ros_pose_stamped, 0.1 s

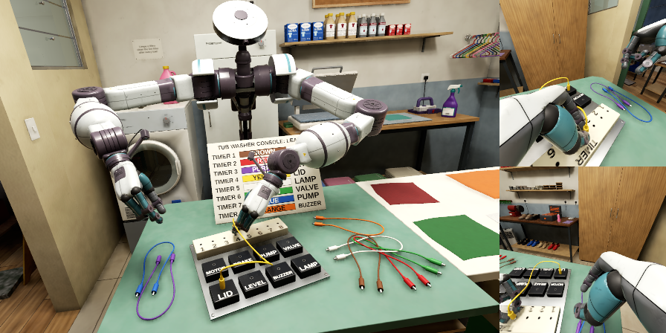R 758 -327 170, 0 50 -87, 100 0 -1, 14, tips 22 34 153, 23 82 155, 9 54 93. L 712 -112 65, -15 -53 -84, -96 28 -1, 0, tips 22 -45 152, 24 -70 154, 9 -56 79. Base. Camera 1442 -127 536, -93 8 -35, 11 99 -7
right_pose: {position: {x: 0.7578, y: -0.3265, z: 0.1698}, orientation: {x: -0.685, y: -0.682, z: -0.180, w: 0.183}}
right_gripper: {position: 0.0139}
right_thumb: {thumb_x: 0.0218, thumb_y: 0.0339, thumb_z: 0.1530}
right_index: {index_x: 0.0229, index_y: 0.0822, index_z: 0.1546}
right_middle: {middle_x: 0.0087, middle_y: 0.0543, middle_z: 0.0926}
left_pose: {position: {x: 0.7121, y: -0.1120, z: 0.0651}, orientation: {x: 0.576, y: -0.766, z: 0.174, w: 0.227}}
left_gripper: {position: 0.0000}
left_thumb: {thumb_x: 0.0221, thumb_y: -0.0450, thumb_z: 0.1521}
left_index: {index_x: 0.0244, index_y: -0.0700, index_z: 0.1540}
left_middle: {middle_x: 0.0087, middle_y: -0.0558, middle_z: 0.0788}
base: {forward: 0.0000, left: 0.0000, turn_left: 0.000}

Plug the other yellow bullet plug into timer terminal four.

right_pose: {position: {x: 0.7588, y: -0.3269, z: 0.1696}, orientation: {x: -0.685, y: -0.682, z: -0.180, w: 0.183}}
right_gripper: {position: 0.0140}
right_thumb: {thumb_x: 0.0220, thumb_y: 0.0340, thumb_z: 0.1529}
right_index: {index_x: 0.0230, index_y: 0.0825, index_z: 0.1546}
right_middle: {middle_x: 0.0086, middle_y: 0.0544, middle_z: 0.0928}
left_pose: {position: {x: 0.7110, y: -0.1128, z: 0.0551}, orientation: {x: 0.577, y: -0.766, z: 0.171, w: 0.226}}
left_thumb: {thumb_x: 0.0241, thumb_y: -0.0698, thumb_z: 0.1432}
left_index: {index_x: 0.0285, index_y: -0.0451, index_z: 0.1441}
left_middle: {middle_x: 0.0087, middle_y: -0.0554, middle_z: 0.0788}
